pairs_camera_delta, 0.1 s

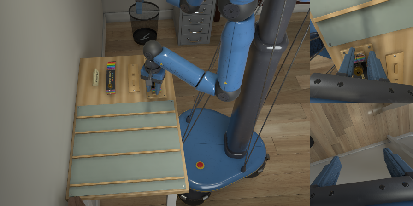R -79 -522 1779, 1 64 77, -6 77 -64, 94. L -7 -59 1450, 1 65 76, -93 -26 24, 30. Base. Camera 1121, -1 -64 -77

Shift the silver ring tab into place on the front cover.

R: position x=+0 y=+0 z=+0 | L: position x=+0 y=+0 z=+0 rotation rx=+0.0 ry=+0.0 rz=+0.1 grip=-11 | base forward=+0 left=+0 turn_left=+0.0
